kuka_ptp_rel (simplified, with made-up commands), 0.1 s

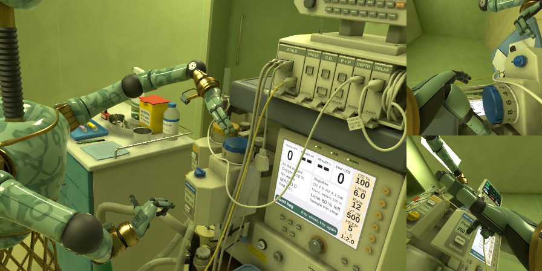R joints 79 11 42 100 -59 93 -31, 420 62 1047, 71 67 -22, 27 3 96, 10, tips 104 15 35, 18 41 103, 4 34 54. L joints 117 44 83 60 -46 -60 -82, 542 181 1237, 63 -9 -77, -7 98 -17, 81, tips 13 22 97, 18 -100 97, 3 -101 99. Torso joints 771. Camera 533 -752 1571, -6 93 -36, 99 9 8

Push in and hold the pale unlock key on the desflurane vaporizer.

R: PTP_REL {A1 -0.17, A2 -0.18, A3 0.04, A4 -0.30, A5 0.03, A6 -0.04, A7 0.05}
R: GRIP(9.9)
L: PTP_REL {A1 -0.11, A2 -0.15, A3 0.00, A4 -0.22, A5 0.05, A6 0.03, A7 -0.12}
